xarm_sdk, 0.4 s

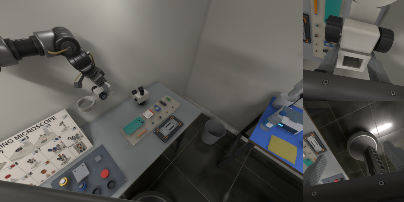R 392 -409 1370, 0 0 -100, -77 -64 0, 110. L 605 328 1156, 21 -15 -96, 58 82 0, 50. Base. Head 7 48. Camera 129 10 1626, 66 8 -75, 12 -99 0
right.set_servo_cartesian([391.7, -408.9, 1370.0, 179.8, 0.0, -50.0])
right.set_gripper_position(850)
left.set_servo_cartesian([605.2, 328.0, 1156.0, -179.8, 15.2, 144.9])
left.set_gripper_position(390)
base.move(0.0, 0.0, 0.0)
head.move(6.9, 48.5)

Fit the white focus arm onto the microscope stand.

right.set_servo_cartesian([390.8, -409.4, 1370.6, 179.8, 0.0, -50.0])
left.set_servo_cartesian([604.2, 327.7, 1158.7, -179.9, 14.8, 144.9])
left.set_gripper_position(313)
base.move(0.0, 0.0, 1.9)
